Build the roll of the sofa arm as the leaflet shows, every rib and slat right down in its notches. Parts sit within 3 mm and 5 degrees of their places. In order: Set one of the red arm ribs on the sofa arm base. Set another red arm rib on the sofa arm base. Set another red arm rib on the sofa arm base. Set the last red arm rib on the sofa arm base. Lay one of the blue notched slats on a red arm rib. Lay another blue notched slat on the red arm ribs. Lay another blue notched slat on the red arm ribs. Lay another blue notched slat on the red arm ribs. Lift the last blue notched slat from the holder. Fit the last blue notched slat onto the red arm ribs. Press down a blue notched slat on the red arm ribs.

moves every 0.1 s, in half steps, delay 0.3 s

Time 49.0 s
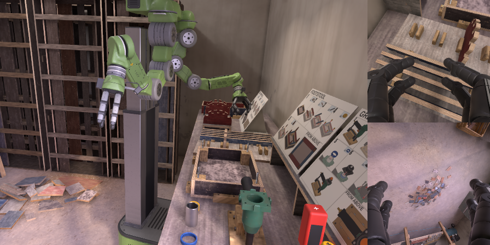C516 R441555444490591459526462411126t518426647i518574647m482574647r482426647e463540533 L596589646508574433401500488046t518531647i518469646m482469646r482530647e516547670

L495504443500520500500
L497502467498512499500
L498500487
hold
hold
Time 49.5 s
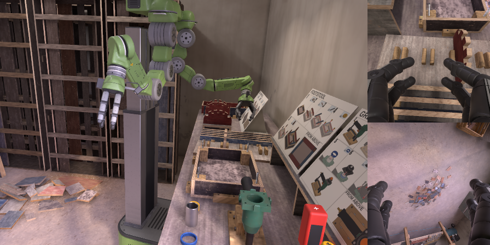C516 R441555444490591459526463411126t518426647i518574647m482574647r482426647e463540533 L595591622489575434401500516046t518531647i518469646m482469646r482530647e525546666

hold
hold
hold
L498500504
hold
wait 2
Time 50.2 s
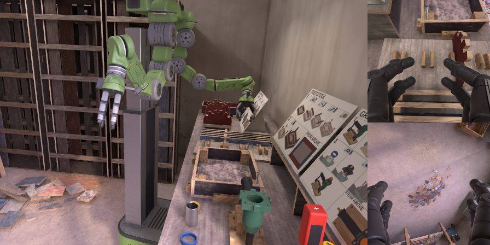C516 R441555444490591459526463411126t518426647i518574647m482574647r482426647e463540533 L595591620488574434402500518046t518531647i518469646m482469646r482530647e525546665

B497497500
B489489500
B477479499
B466470499
B460465499
B460464499
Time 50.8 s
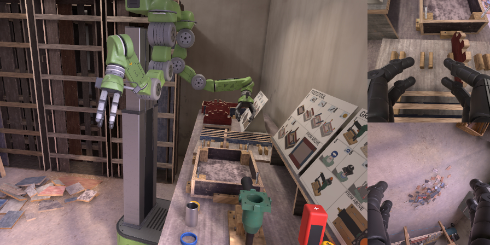C516 R439554443489590458526462411126t518426647i518574647m482574647r482426647e461540531 L593592619488574434402500518046t518531647i518469646m482469646r482530647e523546664

B465468499
B473475499
B485486499
hold
L514506508
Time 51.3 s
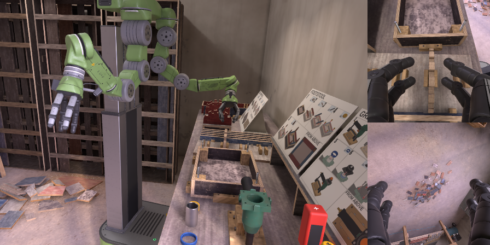C516 R410556431491591459525463411126t518426647i518574647m482574647r482426647e437540521 L565590606489574434402501518046t518531647i518469646m482469646r482530647e500546653

hold
hold
hold
hold
hold
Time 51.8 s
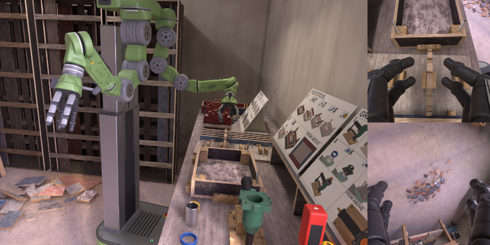C516 R411554431489590459526462411126t518426647i518574647m482574647r482426647e432541519 L566592607487574434402500518046t518531647i518469646m482469646r482530647e496546651

hold
hold
hold
L501530503t500497500i500502500m500502500r500497500
L500558500t500494500i500505500m500504500r500495500
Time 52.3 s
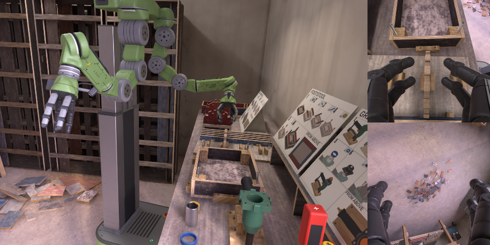C516 R409555430490591459525463411126t518426647i518574647m482574647r482426647e432540518 L564591605488574434402500519046t518531647i518469646m482469646r482530647e495546651

L498572499r500495500
L499574502t500494500i500505500m500504500r500495500
L501570503t500494500i500505500m500504500r500495500
L500562504t500494500i500505500m500504500r500495500
L498550504t500494500i500505500m500504500r500495500
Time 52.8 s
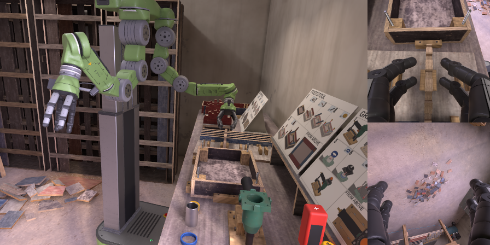C516 R410555430490591459525463411126t518426647i518574647m482574647r482426647e432540518 L565604605487574434402500519036t518525647i518473646m482473646r482526647e496549651

L498536504t500494500i500504500m500504500r500495500
L499516502t500494500i500504501m500504501r500495500
L499504502t500494500i500504501m500504501r500495500
Lt500494500i500505500m500504500r500495500
Lt500494500i500506500m500506500r500495500
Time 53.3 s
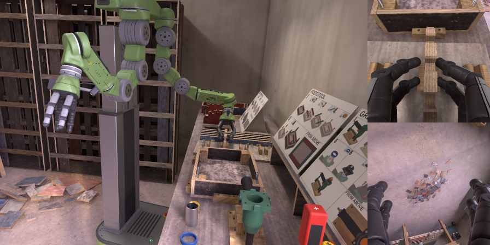C516 R410555430490591459525462411126t518426647i518574647m482574647r482426647e432540518 L565617605487574434402500519021t518516647i518480646m482478646r482519647e498552651

Lt500500499i500507500m500506500r500494500
Li500501499m500505500r500494500
Lm500506500r500499500
Lt500492497i500512495m500509496r500490495
L498496504t500479490i500532484m500528484r500471483
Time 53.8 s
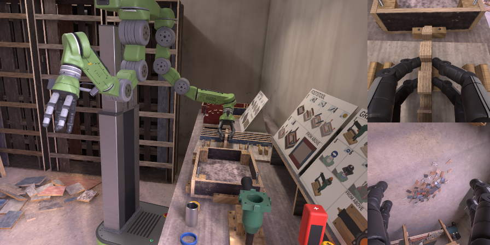C516 R410555430490591459525462411126t518426647i518574647m482574647r482426647e432540518 L565617605488574434402500518012t518512647i518484648m482485647r482513647e498552651

L498484504t500468481i500545470m500542469r500456468
L499468502t500465477i500547465m500546465r500453464
L499458502m500545466
L499452502
L500446509r500455465
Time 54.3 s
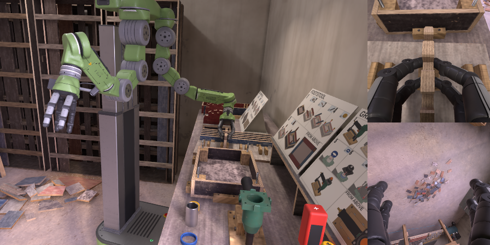C516 R410555430490591459525463411126t518426647i518574647m482574647r482426647e432540518 L565616606488574434402500518007t518510646i518487646m482488646r482511646e498552651

L502438517
L503424531
L506412544
L507404554
L508406561499498502500
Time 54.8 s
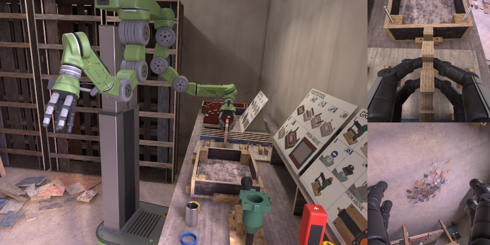C516 R410555430490591459525463411126t518426647i518574647m482574647r482426647e432540518 L565601608488574434402501518007t518510646i518487646m482488646r482511646e496549651

L513416573499490502500
L519432583500480500500
L521456591500472500500e498486524
L523476592500466500500e495498522
Re500498500 L524490590500462500500e491506520
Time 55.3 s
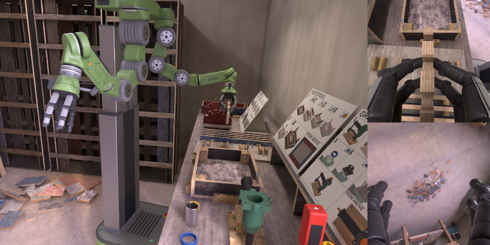C516 R410555430490591459525462411126t518426647i518574647m482574647r482426647e432540518 L568578623492574433401501513007t518510646i518487646m482488646r482511646e497540655

L523496588500460500500
L521500587500460500500
L521500584501460498500
L518498585501460498500
L513498586501460498500t500466476m500544467r500455466
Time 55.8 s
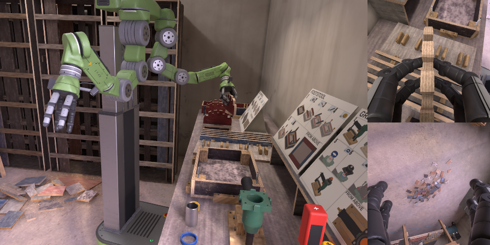C516 R410555430490591459525462411126t518426647i518574647m482574647r482426647e432540518 L574573647514574434402501479007t518510646i518487646m482488646r482511646e495539660

L508500586501460498500
L504500586503460499500
L499500586503462499500
L496500587501462498500
L491500588501460498500
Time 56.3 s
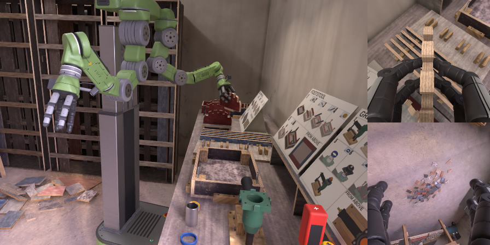C516 R410555430490591459525462411126t518426647i518574647m482574647r482426647e432540518 L578573670537574444416502446007t518510646i518487646m482488646r482511646e491540664

L487500588501460498500
L482498588503460499500
Re500498500 L479500589503460499500e485512503
Re500496500 L478500591503460499500e486512504
L477500590500460500500
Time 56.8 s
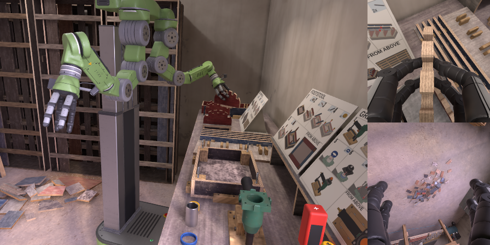C516 R410555430490591459525462411126t518426647i518574647m482574647r482426647e432540518 L576574693555574461440503420007t518510646i518487646m482488646r482511646e487542666

L477500590500460500500
L477510585503460499500
L482534572503468499500
L486558551503476499500
L492572532502484501500
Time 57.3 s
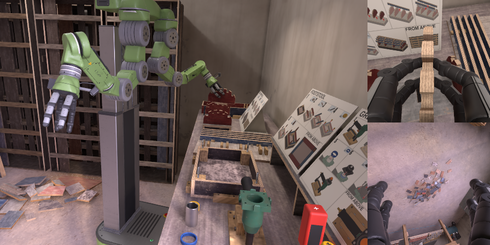C516 R410555431490591459525462411126t518426647i518574647m482574647r482426647e432540519 L570574717565574483472503404007t518510646i518487646m482488646r482511646e484543668

L495576513
L498574504i500547464m500544468r500456467
L499568502
L500558500
L498544499
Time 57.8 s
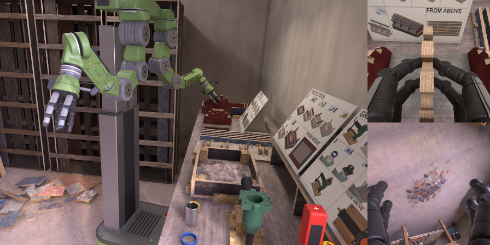C516 R410555431490591459525462411126t518426647i518574647m482574647r482426647e432540519 L567590727567574494487503401007t518510646i518487646m482488646r482511646e482548668

L498522499
hold
hold
hold
L499500502
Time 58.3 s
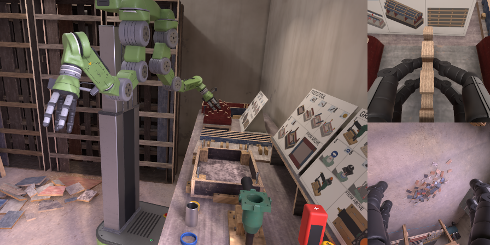C516 R410555431490591459525462411126t518426647i518574647m482574647r482426647e432540519 L567602727567574494487504401007t518510646i518487646m482488646r482511646e482551668

Re501490507 L499504502499500497500e498488499
L498510499e498490499
L498514499497500496500
L496518498
L497514501
L499516502t501465476
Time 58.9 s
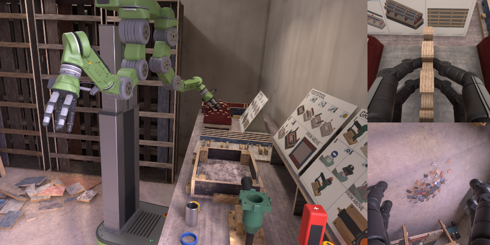C516 R410555431490591459525462411126t518426647i518574647m482574647r482426647e432538519 L567603727568573494487504401007t518510646i518487646m482488646r482511646e482549667

L500518500
L498518499
L499512502
L499504502
hold
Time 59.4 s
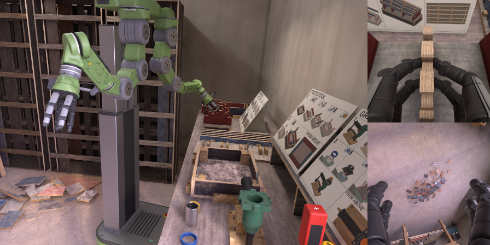C516 R410555430490591459525462411126t518426647i518574647m482574647r482426647e432539519 L567608727568573493487503401007t519510646i518487646m482488646r482511646e482551668

hold
Lt500473483i500539475m500535479r500464478
Lt500490496i500515494m500513495r500487495
Lt500501500i500500501m500500501r500500501
Lt500501500i500499500m500499500r500501500
Lt500502499i500499499m500499499r500501499
L500504500i500499499m500499499r500501499
Lt500503499i500497499m500497499r500503499
Lt500503500i500497500r500503500
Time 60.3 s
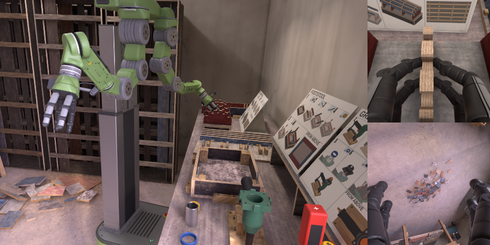C516 R410555430490591459525462411126t518426647i518574647m482574647r482426647e432539519 L567609727568573494487503401011t519512646i518485647m482486647r482513647e482551668

hold
Lt500502501i500500501r500502500
L499496502t500502501m500500501r500502500
L499478502t500502501m500500501
L499456502
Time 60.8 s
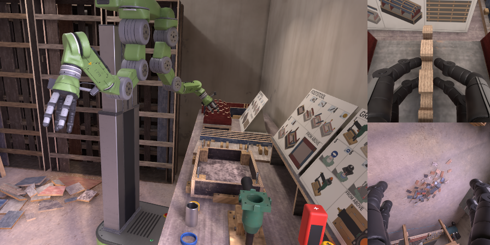C516 R410555431490591459525462411126t518426647i518574647m482574647r482426647e432539519 L567609727568573494487503401018t519515645i518482646m482482646r482516646e482551668

L502430501
L501412498t500501500
L505406487498500504500
L513414471497502510500
L527446442498504521500
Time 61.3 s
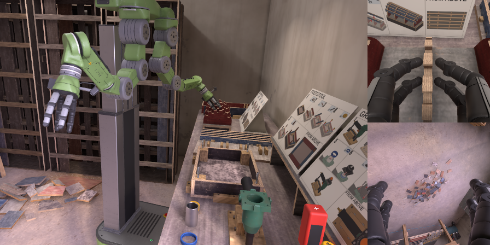C516 R410555431490591459525462411126t518426647i518574647m482574647r482426647e432539519 L567598727568573494488503401019t519517646i518482647m482482647r482518646e482549667

L537482418496506532500
L541508406494506536500
L543518407495506534500
L541524406497506535500
L541522406497506535500
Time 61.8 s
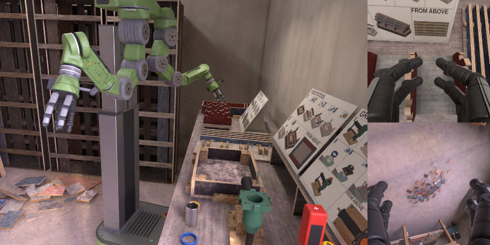C516 R409555430490591459525462411126t518426647i518574647m482574647r482426647e432539519 L573584713554583491485499401020t519518646i518482647m482482647r482518646e484543665

L539522407497506535500
L540524408498506533500
L540528408498504533500
Re500498500 L539534412496504532500e582480487
L531548426497504526500
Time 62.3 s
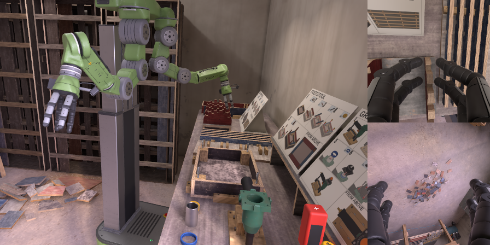C516 R410555430490591459525462411126t518426647i518574647m482574647r482426647e432539519 L584591688524596486482490402020t519518646i518482647m482482647r482518646e497537665

L524564443498504520500
L515572463498502512500
L506574480499502506500
L501560494
L499542502
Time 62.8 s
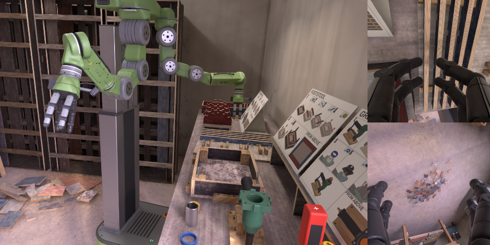C516 R410555430490591459525463411126t518426647i518574647m482574647r482426647e433539519 L593604668499599484482484403020t519518646i518482647m482482647r482518646e517533662

L498522504
hold
hold
hold
L499516502
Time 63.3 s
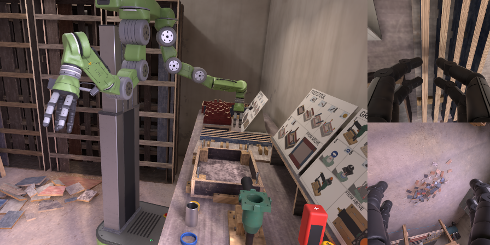C516 R410555431490591459525462411126t518426647i518574647m482574647r482426647e432539519 L594616666497599483482483403020t519518646i518482647m482482647r482518646e522535662

L499532502
L498540504497500501500
L498538504
L499532502
L499522502
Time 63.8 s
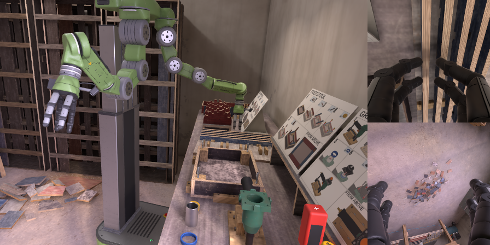C516 R410555430490591459525462411126t518426647i518574647m482574647r482426647e432539519 L594621666497599483482483403020t519518646i518482647m482482647r482518646e523536662

L499510502
hold
L497500501
hold
hold
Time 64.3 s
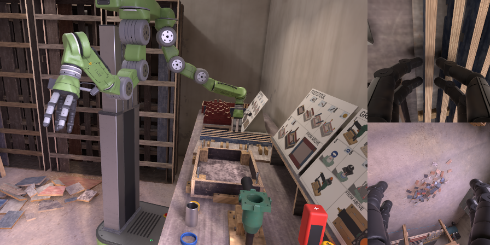C516 R410555430490591459525462411126t518426647i518574647m482574647r482426647e432539519 L594627666497598482482482403020t519518646i518482647m482482647r482518646e526537663

hold
hold
L498498499
hold
L497500501
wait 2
Lt500495500i500506500m500505500r500496500
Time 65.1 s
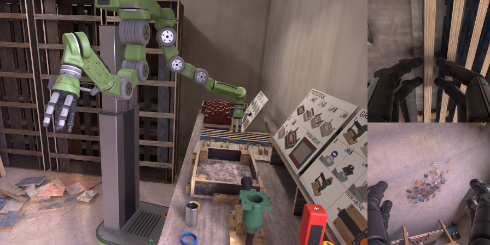C516 R410555430490591459525462411126t518426647i518574647m482574647r482426647e432539519 L594627666497598482482482403020t519518646i518482647m482482647r482518646e525537663

hold
Li500506500m500505500
Lt500495500i500501499m500505500r500496500
Lt500499500i500502499m500501500r500500501
Lt500487494i500521490m500520491r500481492
Lt500474485i500538476m500537476r500465478
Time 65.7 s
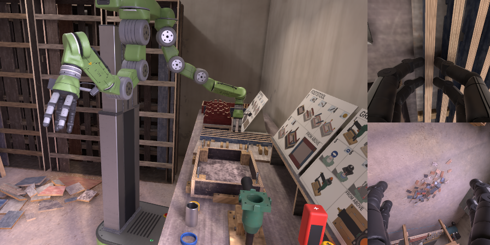C516 R410555430490591459525462411126t518426647i518574647m482574647r482426647e432539519 L594627666497598482482482403012t519514647i518486647m482486647r482515646e525537663

Lt500466477i500547464m500546463r500455465
Lt500467478m500545464r500456466
Lt500468479m500545465r500457468
L498488499
L498472499
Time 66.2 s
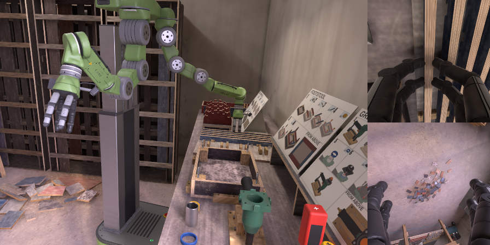C516 R410555431490591459525462411126t518426647i518574647m482574647r482426647e432539519 L594627666497598482482482403007t519511645i518488646m482488646r482511645e525537663

L498456492
L494446481
L486434479
L473422483500502500500
L459414492500506500500e453494490
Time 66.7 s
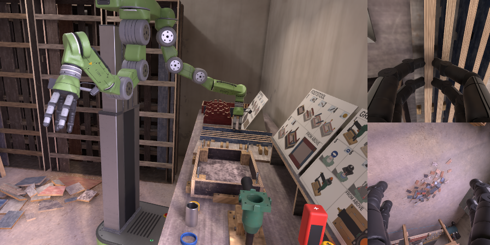C516 R410555431490591459525462411126t518426647i518574647m482574647r482426647e432539519 L594621665497598482482482403007t519511645i518488646m482488646r482511645e523536662

L449410502499510502500
L441408512501510503500
L440406515501512503500
L445414527499518502500
L456432547499528502500
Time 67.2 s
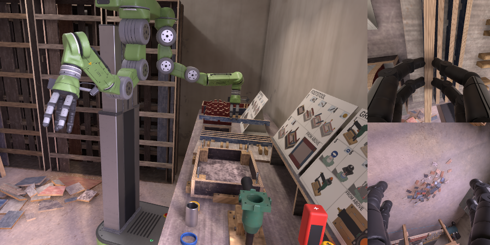C516 R410555430490591459525463411126t518426647i518574647m482574647r482426647e432538520 L584600662498599483477483404007t519511645i518488646m482488646r482511645e512534659

L470454564501536503500
L485476574501538503500
L496492580502538501500
L498498579502540501500
Re500498500 L499498577503540499500e524510527
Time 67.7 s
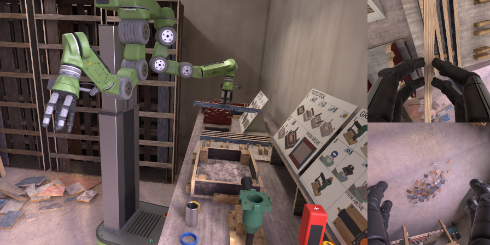C516 R410555430490591459525462411126t518426647i518574647m482574647r482426647e433538520 L573582672494599485456484412007t519511645i518488646m482488646r482511645e502528660

L498498576503538499500
L498498576501538498500
L498496576501538498500
L496498575502538496500
L496498575504540497500
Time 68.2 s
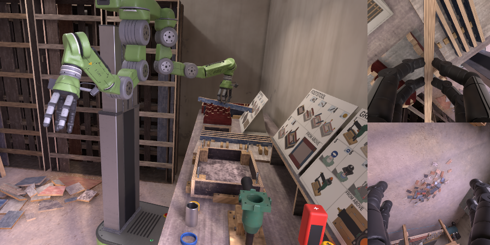C516 R410555431490591459525462411126t518426647i518574647m482574647r482426647e433538520 L572582692490599489427485433007t519511645i518488646m482488646r482511645e508529667

L498498576504540497500
L499498574501538498500
L499498574501538498500
L498498576502538496500
L496498575502538496500
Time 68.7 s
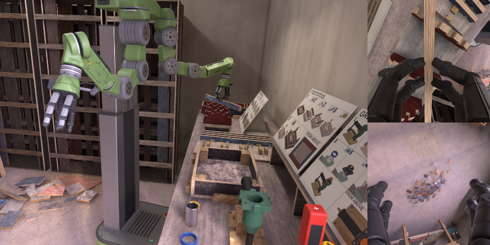C516 R410555431490591459525462411126t518426647i518574647m482574647r482426647e433538520 L571582712488599494408487463007t519511645i518488646m482488646r482511645e512530676

L497498573502538496500
L499504570502536496500
L497516564502534496500
L498528546502524496500
L498534524501512498500
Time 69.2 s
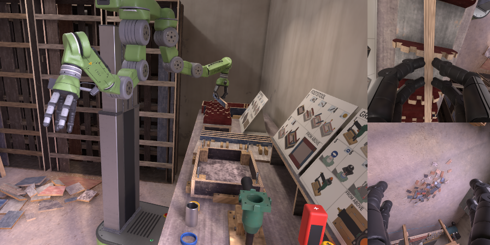C516 R410555431490591459525462411126t518426647i518574647m482574647r482426647e433538520 L570582732489599498401489497007t519511645i518488646m482488646r482511645e517530686

L498528508503504499500
L498512499
hold
hold
hold
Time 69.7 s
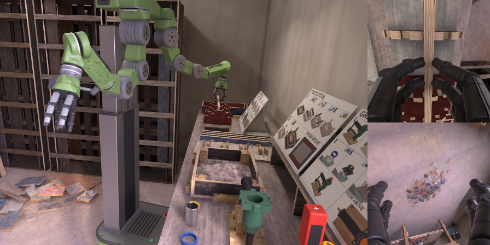C516 R410555431490591459525462411126t518426647i518574647m482574647r482426647e433538520 L570589741489599500401489512007t519511645i518488646m482488646r482511645e518531691

hold
L497500501499500497500
Re498508495 L497504501500502496500e496500500
L497506501500502496500
L497506501498500495500
L497508501
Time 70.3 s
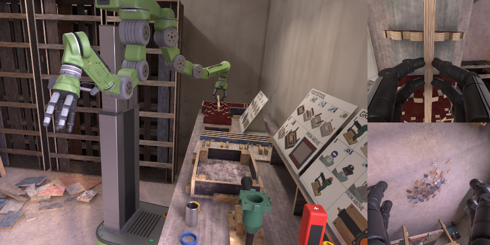C516 R410555431490591459525462411126t518426647i518574647m482574647r482426647e433538520 L570589741490600501401490512007t519511645i518488646m482488646r482511645e517532691

L497514501
L497516501
L500516500
L498516499
L498514499
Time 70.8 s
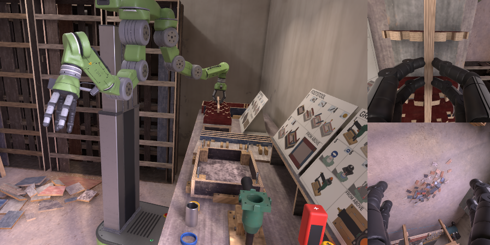C516 R410555431490591459525462411126t518426647i518574647m482574647r482426647e432539519 L570592741493600500401493513007t519511645i518488646m482488646r482511645e516533691

L497508501
hold
hold
Lt500476487i500537477m500537476r500466479
Lt500491496i500514494m500514494r500487495
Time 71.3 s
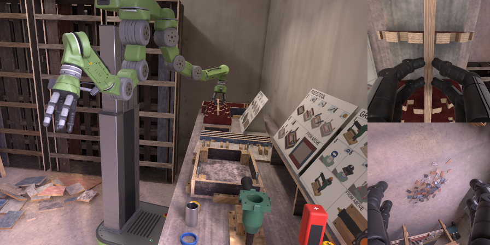C516 R410555431490591459525462411126t518426647i518574647m482574647r482426647e432539519 L570596741493600500401493513007t519511645i518488646m482488646r482511645e516534690

Lt500501500i500500501m500500501r500500501
Lt500501500i500499500m500499500r500501500
Lt500502500i500499500m500499500r500501500
Lt500502500i500499499m500499499r500501499
Li500499499m500499499r500502499
Li500499499m500499499
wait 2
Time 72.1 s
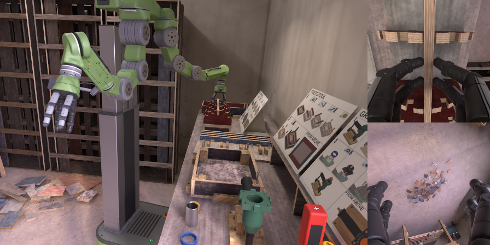C516 R410555431490591459525462411126t518426647i518574647m482574647r482426647e432539519 L570596741493600500401493513013t519514646i518485647m482485647r482514646e516534690

L498496499
L500476500t500501500i500499501m500498501r500501501
L501456498500502500500t500502500
L505444491500504500500t500502501i500498501r500502502
L506446476499510502500t500502501i500499500r500502501
L507468449501522503500m500499500
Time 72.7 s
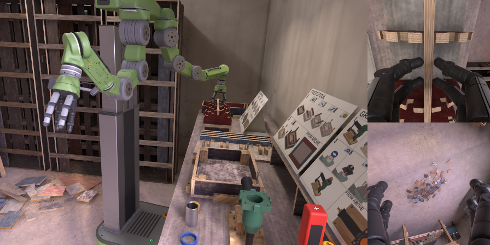C516 R410555431490591459525462411126t518426647i518574647m482574647r482426647e432539519 L570595741493600500401493513015t519515646i518484646m482484646r482516645e516534690

L508494422501532503500
L509508407501538503500
L510510405501538503500
L507512406501538503500
L508510409501540503500
